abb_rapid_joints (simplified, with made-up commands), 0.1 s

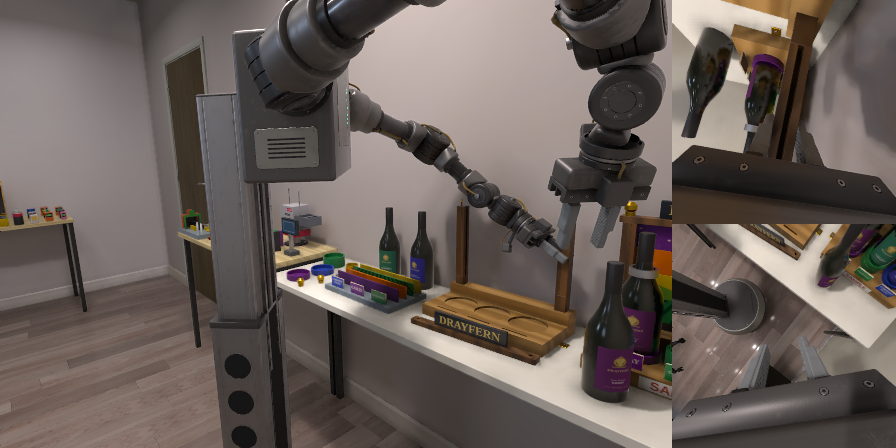R joints 111 48 -124 105 -53 21 -127, 504 -293 392, -3 34 -94, 99 10 0, 40. L joints 68 36 -116 68 10 6 83, 698 215 220, 61 -59 -53, 70 72 0, 28. Torso joints 913. Base. Camera 220 -916 542, -12 97 -19, 99 12 -4
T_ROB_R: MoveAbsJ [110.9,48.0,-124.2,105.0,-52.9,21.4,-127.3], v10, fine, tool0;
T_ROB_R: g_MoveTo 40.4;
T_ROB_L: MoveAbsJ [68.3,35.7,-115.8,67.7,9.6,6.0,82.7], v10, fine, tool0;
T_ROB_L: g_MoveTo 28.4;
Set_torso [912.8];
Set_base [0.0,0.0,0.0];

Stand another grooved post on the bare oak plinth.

T_ROB_R: MoveAbsJ [110.7,47.6,-124.3,104.3,-52.9,21.8,-127.5], v30, fine, tool0;
T_ROB_L: MoveAbsJ [65.2,33.1,-115.8,62.0,11.2,8.2,82.8], v300, fine, tool0;
T_ROB_L: g_MoveTo 0.0;
